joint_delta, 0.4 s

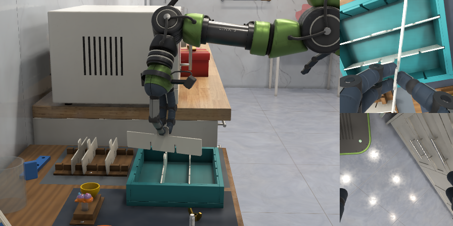R joints -4 -45 134 0 -110 -1, 195 -211 191, 34 3 -94, 94 8 34, 126, tips 0 -75 146, 12 74 147, -12 74 147. L joints 32 -10 107 -32 -88 -108, 326 429 152, 0 -12 -99, -28 95 -12, 0, tips 0 7 145, 12 -7 147, -12 -7 146. Torso joints 816. Base. Camera -370 1245 470, 62 -74 -25, -77 -64 1

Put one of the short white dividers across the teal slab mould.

Ri500500500m500500500 L577481474486461625500t500481490i500516492m500515493 B500500500
